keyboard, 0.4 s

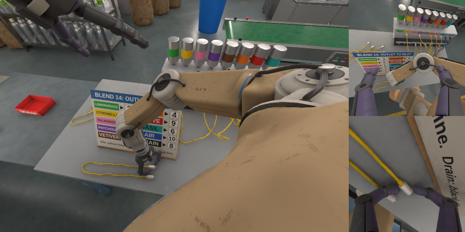R -102 695 224, 20 97 -17, 66 0 75, 26, tips 0 -22 130, 0 21 130. L -131 144 288, 33 82 48, 94 -25 -22, 126, tips 0 75 146, 0 -74 147. Base. Head -45 52. Camera 699, 0 79 61, 100 0 0

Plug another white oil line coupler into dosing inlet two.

R> a1 f4 s1
